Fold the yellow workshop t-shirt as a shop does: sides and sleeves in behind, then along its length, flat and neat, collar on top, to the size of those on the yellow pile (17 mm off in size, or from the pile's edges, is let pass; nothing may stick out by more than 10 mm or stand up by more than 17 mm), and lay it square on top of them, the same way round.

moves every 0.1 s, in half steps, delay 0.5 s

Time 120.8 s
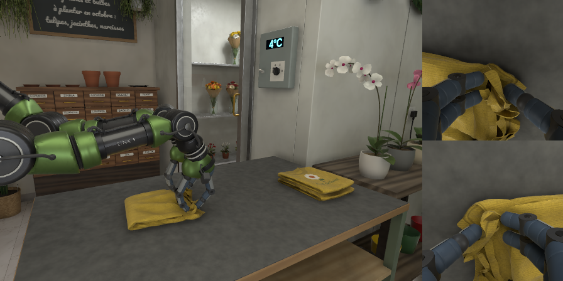C512 R489582412483599504409486462029t500476645i512521647m488522647e409529356 L478582440491598485593514535029t500524645i512478646m488478646e381533430

R506498502502500492500 L506498502502500492500
R506498502502500492500 L506498502502500492500
R506498502502500492500 L506498502502500492500
R506498502503500490500 L506498502504500493500
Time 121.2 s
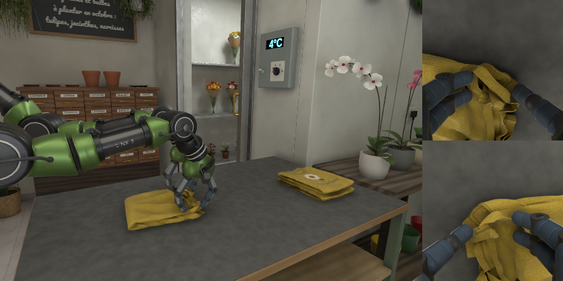C512 R490582412487599506408490461042t500470645i512529647m488529647e408530355 L479582440495599487593510535042t500530645i512471646m488471646e380534430

R506498502503500490500 L506498502504500493500
R504498501 L506498502504500493500
R504494501502500494500 L504496501502500492500
R502492501 L502492501
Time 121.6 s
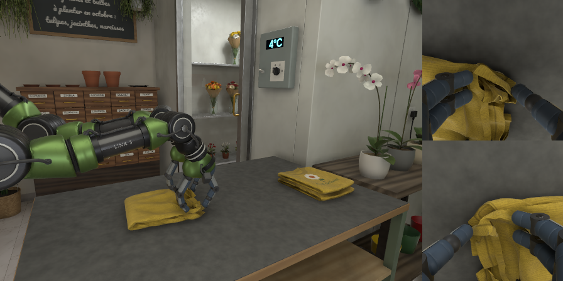C512 R492582413491599508408495461042t500470645i512529647m488529647e408531355 L481582441499599488593505535043t500530645i512471646m488471646e379535430

R501484498 L501486503
R501478498 L501478503
R503472499 L501472503
R503470499 L499470502
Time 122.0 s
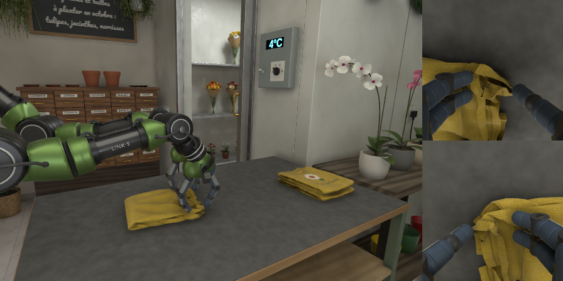C512 R493582413495599509408499461042t500470645i512529647m488529647e406532354 L482582441502599490594501535043t500530645i512471646m488471646e378536430

R503470499 L499470502
R501472498 L499472502
R501476498 L499476502
R501482498 L499482502
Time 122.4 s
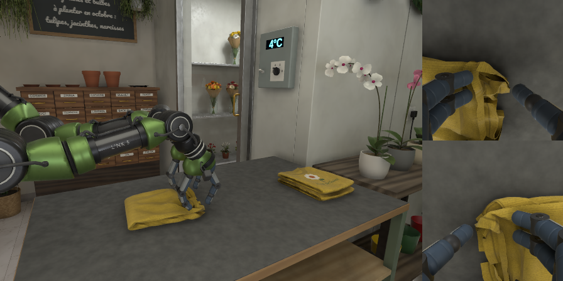C512 R493579413496600509408500461042t500470645i512529647m488529647e406532354 L482580441504599490594500535043t500530645i512471646m488471646e378536430

hold
hold
L498496499
hold
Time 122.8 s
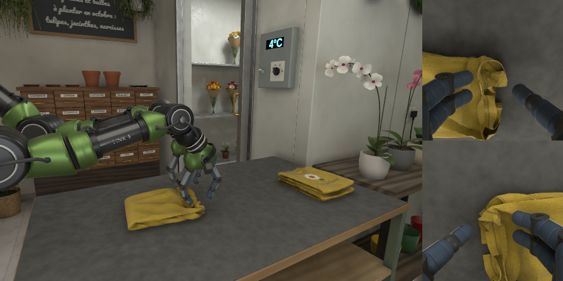C512 R494575413496600509408500461042t500470645i512529647m488529647e407531355 L483575442504599490594499535042t500530645i512471646m488471646e379535430

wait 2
R498498499499500502500t500498500i500502500m500502500 L498498499499500504500t500502500i500498500m500498500
R497498501496500505500 L498500499500500506500
R499500502493500508500 L500500500500500513500
R501500504490500512500 L503500499499500516500
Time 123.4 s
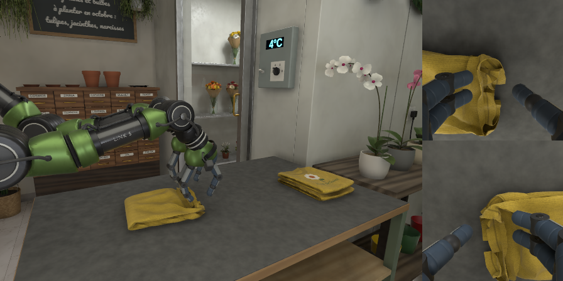C512 R494574413496600509408500461042t500470645i512529647m488529647e408531355 L483574442504599490594500535042t500530645i512471646m488471646e379535430

R501500504489500515500 L503500499498500518500
R499500504486500517500 L503500499498500520500
R499500502489500513500 L501500498499500516500
R497498501491500510500 L501498498500500513500
hold
